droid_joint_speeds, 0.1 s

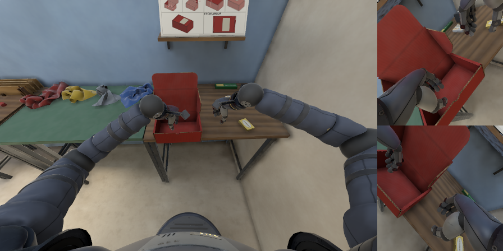R joints 73 46 -73 112 54 -72 46, 554 -139 999, 0 -1 -100, 95 32 0, 37, tips 15 21 124, 21 73 125, 4 73 125, -12 73 122, -28 76 109. L joints 50 28 -50 116 34 -93 44, 525 76 978, 1 0 -100, -97 26 -1, 23, tips 15 -28 125, 21 -66 125, 4 -66 125, -13 -66 121, -28 -69 110. Torso joints 716. Base. Head 1 49. Camera 129 1 1425, 66 1 -75, 1 -100 0

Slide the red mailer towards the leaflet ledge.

[0.00, -0.01, 0.00, -0.01, 0.00, 0.00, 0.00, 0.61, 0.000, 0.000, 0.000, 0.000, 0.000, 0.000, 0.000, 0.000, 0.000, 0.000, 0.000, 0.000, 0.000, 0.000, 0.000, -0.10, -0.26, -0.19, 0.16, -0.41, -0.52, 0.64, 0.76, 0.000, 0.000, 0.000, 0.000, 0.000, 0.000, 0.000, 0.000, 0.000, 0.000, 0.000, 0.000, 0.000, 0.000, 0.000, 0.000, 0.000, 0.000, 0.00, 0.00, 0.00]
